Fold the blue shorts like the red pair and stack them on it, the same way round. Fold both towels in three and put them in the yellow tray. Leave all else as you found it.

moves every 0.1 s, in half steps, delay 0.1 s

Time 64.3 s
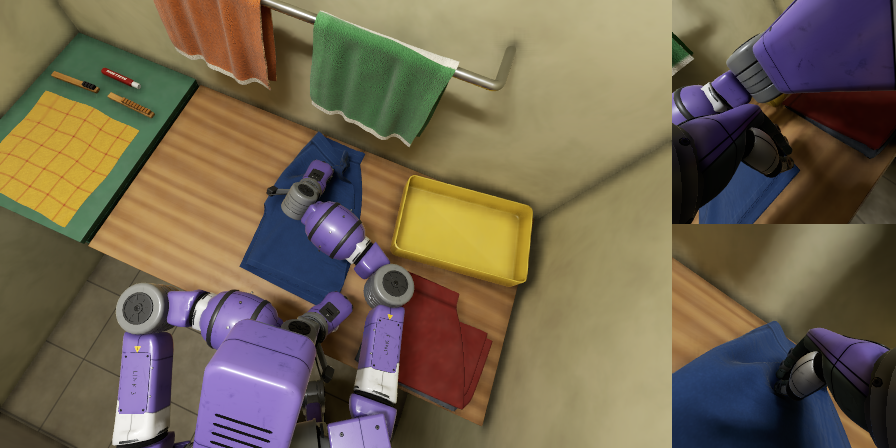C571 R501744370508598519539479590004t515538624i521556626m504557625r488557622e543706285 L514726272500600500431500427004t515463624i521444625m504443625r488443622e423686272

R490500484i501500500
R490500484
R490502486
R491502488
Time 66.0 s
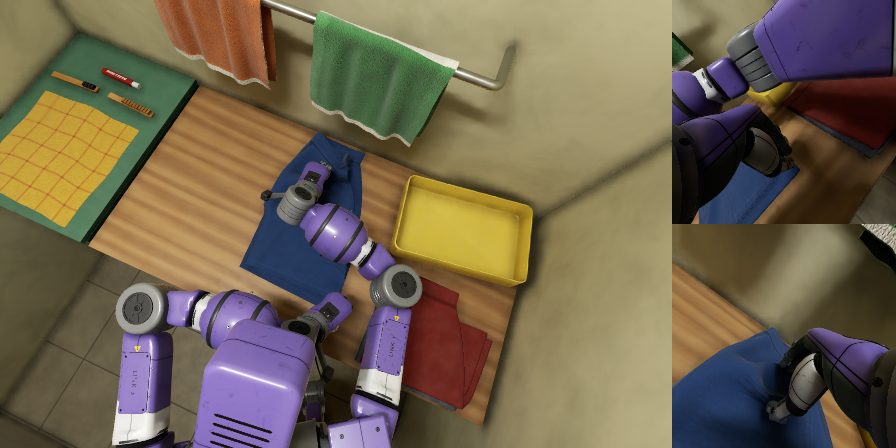C571 R500732363504598518532482593054t515510624i521579625m504579625r488579622e549702284 L514726272500600500431500427004t515463624i521444625m504443625r488443622e423686272

R534466494498482509500t500504500
R537472493498482507500t500502500
R539476493498482507500
R537484493498486507500
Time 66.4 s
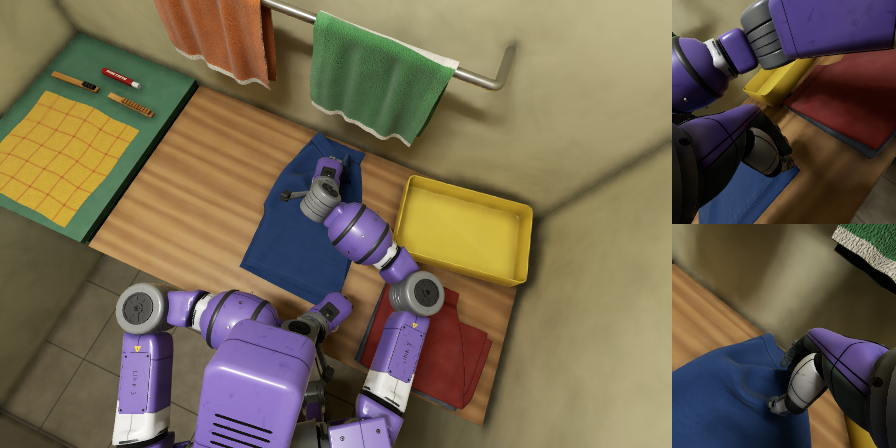C571 R508725362497599516520485597050t515514624i521579625m504579625r488580622e559699280 L514726272500600500431500427004t515463624i521444625m504443625r488443622e423686272

R534490496497490505500
R520494497499494502500
R508498498
hold
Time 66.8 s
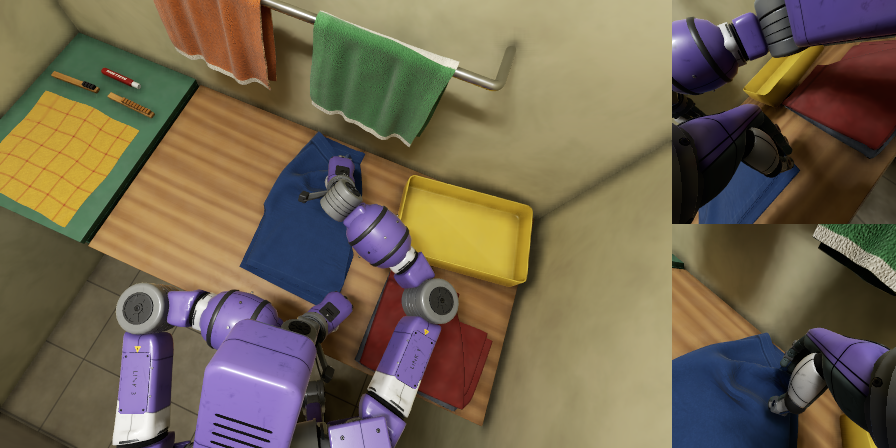C571 R513724361494599515515486598050t515514624i521579625m504579625r488580622e564699277 L514726272500600500431500427004t515463624i521444625m504443625r488443622e423686272

hold
R500500498498500499500t500495500i500505500m500505500r500505500 L493494514t500505500i500494500m500495500r500495500
R501498494 L485488530500498500500t500511500i500489500m500489500r500491500
R502498491496502499500 L479484540t500515500i500485500m500486500r500489500
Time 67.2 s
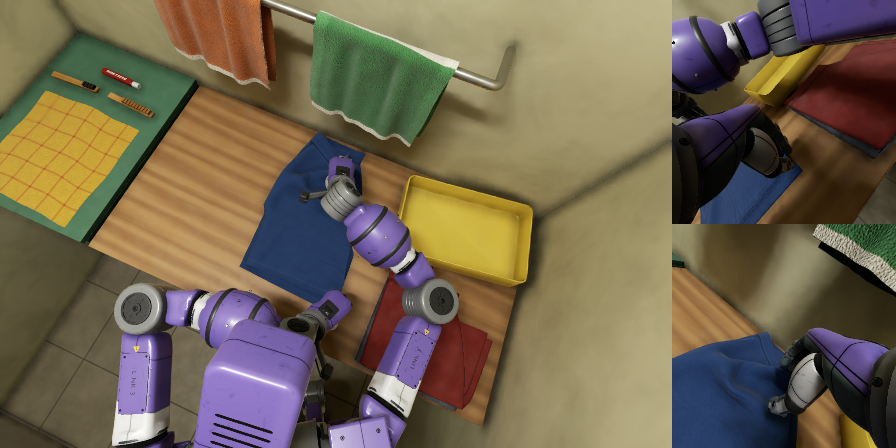C571 R513724360494599514515487598057t515511624i521583625m504583625r488584622e564699277 L513725275500600500432500427014t515468624i521438625m504438625r488438622e421686272

R503498489496504499500 L478484544t500517500i500483500m500485500r500487500
R503498487496504499500 L477484549t500518500i500482500m500483500r500484500
R503498487495504497500 L474486554500498500500m500487500r500487500e470494495
R503498485493504498500 L471486558r500490500
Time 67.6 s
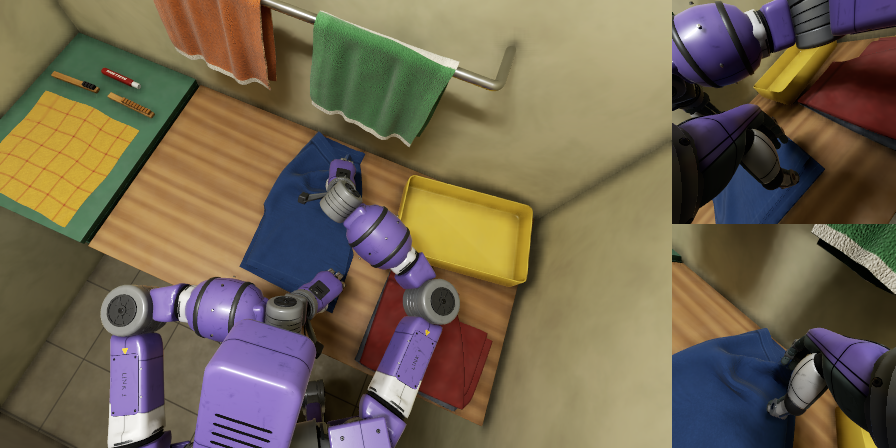C571 R514723357496599511518490598059t515509624i521584625m504584625r488585622e564698277 L507722285500600500432500426055t515488624i521417626m504418625r488420622e415685271

R502498483493504498500 L469486561
R502498483493504498500 L470488563500498500500
R502498481493506498500 L468490565
R501500479493506498500 L467492566502498500500
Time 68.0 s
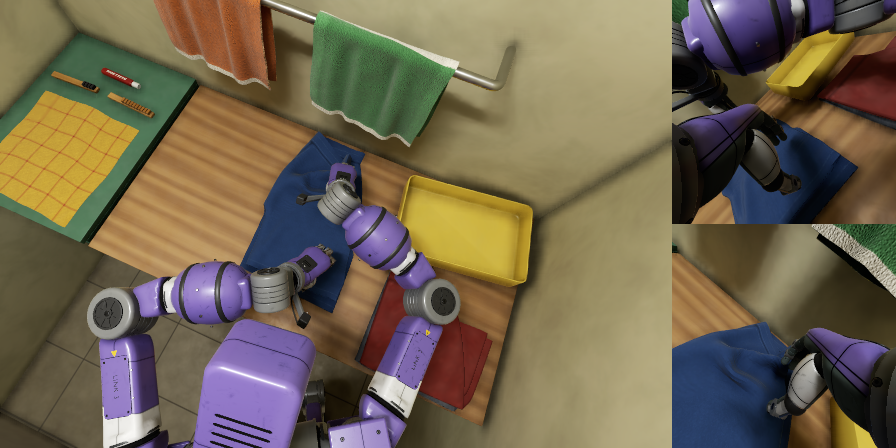C571 R514723353498600505522495597059t515509624i521584625m504584625r488585622e564697277 L499719301500600500433500426060t515491624i521416625m504416625r488415622e410686270

R503500479493504498500 L465494568
R503500479493504498500 L467496568500498502500e489498497
R503500479493506498500 L467496568500496502500
R503500477496506499500 L467498568503496497500
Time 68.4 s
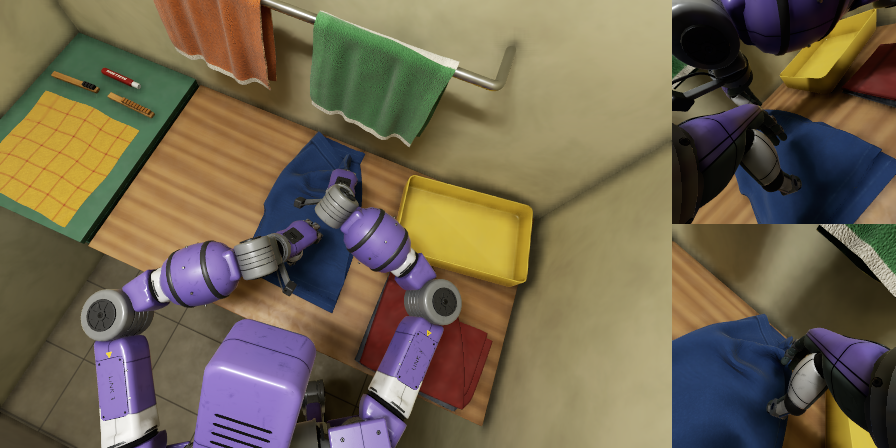C571 R515723348500600501525499597059t515509624i521584625m504584625r488585622e565697277 L493718314500600500434500425060t515491624i521416625m504416625r488415622e408686269

R502502475498506499500e511494493 L465504568505498497500
R502504473498506500500 L465506566505498497500
R502504475498508500500 L468510563507496494500
R502506475500508500500 L470514563507496494500
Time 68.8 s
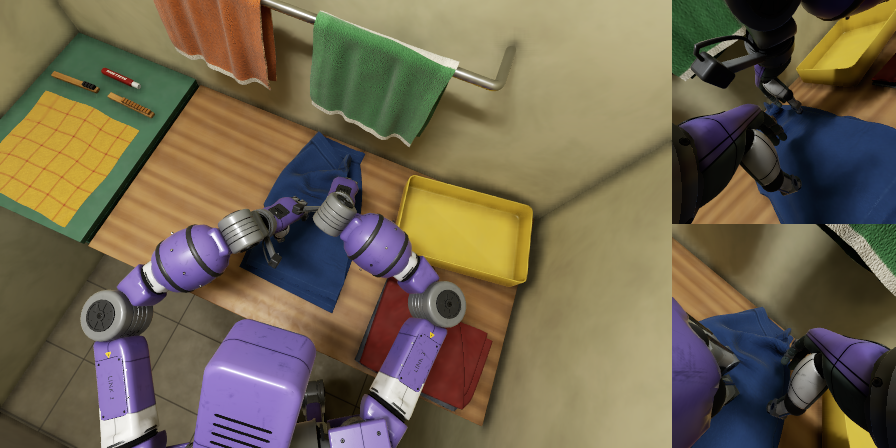C571 R515724343500600500530500595059t515509624i521584625m504584625r488585622e567696276 L485719329503600504436505423060t515491624i521416625m504416625r488415622e406690269

R500506475500508500500 L469514561505498497500
R500506473500506500500 L470516557505498497500
R500508475498506500500 L475518551507498496500e500510500
R501508477498506500500 L476518547505496497500
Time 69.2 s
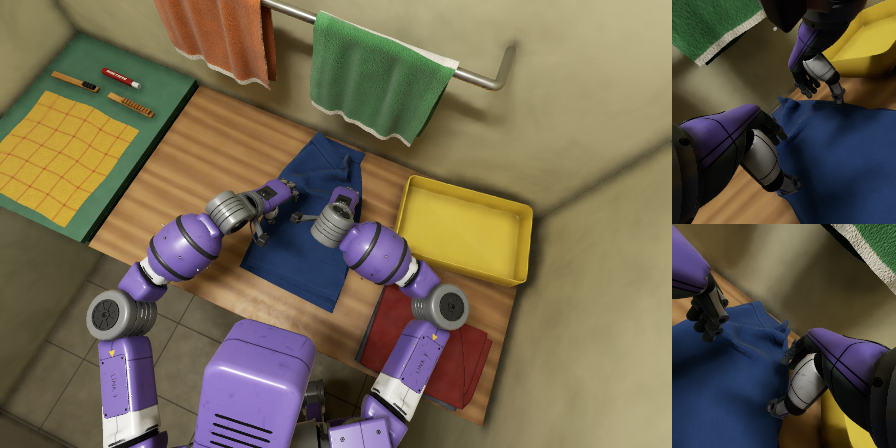C571 R516725337500600500535500594059t515509624i521584625m504584625r488585622e569697274 L479723342506600508437510423060t515491624i521416625m504416625r488415622e407693270

R501508479500506500500 L476518545505496497500
R500506482500504500500 L481516540505498497500
R500506484 L483514533
R500502492500502500500 L490508519
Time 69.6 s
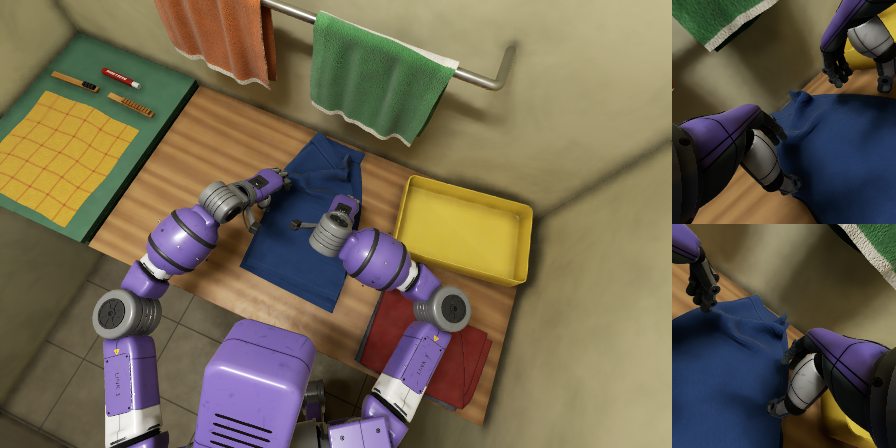C571 R516727332500600500538500592059t515509624i521584625m504584625r488585622e570698273 L474727351508599511439513422060t515491624i521416625m504416625r488415622e409695270

R500500498
hold
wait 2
R498500500 L498500500 B500501499
R496500501 L496500501500498498500 B500501498
